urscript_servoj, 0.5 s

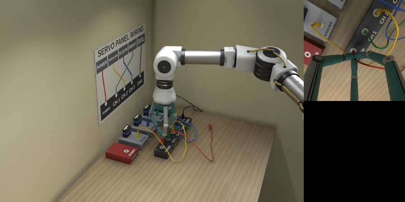R joints -45 121 55 69 -73 88 16, 652 -455 850, 0 0 -100, -98 19 0, 1, tips 0 -6 199, 6 3 199, -7 4 199. Torso joints 169. Base. Camera 445 691 1587, 19 -87 -46, -98 -22 1
servoj([-0.7904, 2.1188, 0.9617, 1.2016, -1.2790, 1.5299, 0.2823])
rq_move(254)
set_thumb([0.000, -0.006, 0.199])
set_index([0.006, 0.003, 0.199])
set_middle([-0.007, 0.004, 0.199])
set_torso([0.169])
set_base([0.000, 0.000, 0.0000])

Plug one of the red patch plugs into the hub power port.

servoj([-0.7977, 2.1131, 0.9557, 1.2206, -1.2813, 1.5122, 0.2943])
rq_move(255)
set_thumb([0.000, -0.004, 0.198])
set_index([0.003, 0.002, 0.198])
set_middle([-0.003, 0.001, 0.197])
set_base([0.000, 0.000, 0.0001])
